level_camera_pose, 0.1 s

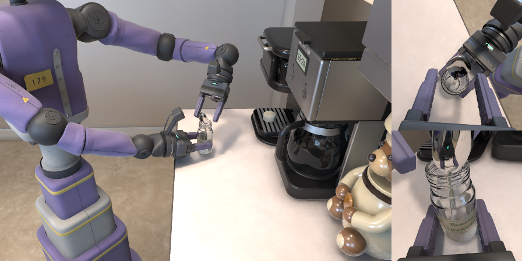R 21 535 738, 90 18 40, 41 0 -91, 41. L 28 457 745, -32 67 -66, -90 0 44, 44. Camera 1491, 0 56 83, 100 0 0
R505634434590518540541500409041 L507614436468567434410500544044

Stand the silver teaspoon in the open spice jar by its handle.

R505634434590518540541500409031
